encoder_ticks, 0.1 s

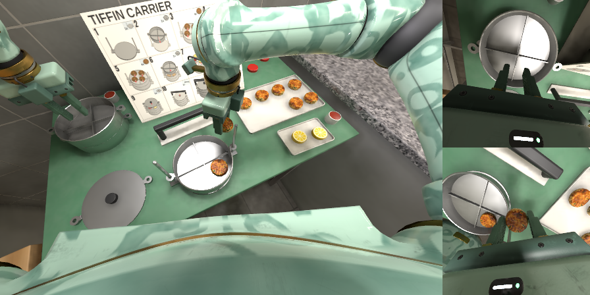R joints 104 19 -91 111 128 -108 63, 407 -27 104, 0 -1 -100, 90 -43 1, 45. L joints 120 70 -109 107 129 -106 91, 464 378 115, 0 0 -100, 37 -93 0, 29. Torso joints 270. Base. Camera 158 -5 435, 46 -4 -89, -8 -100 0
3232,2263,1011,3316,3503,814,2764,45,3408,2842,811,3268,3521,844,3088,29,270,0,0,2048

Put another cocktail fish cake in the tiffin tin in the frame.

3224,2178,1012,3296,3496,827,2806,43,3403,2841,810,3267,3516,850,3084,29,272,0,0,2048
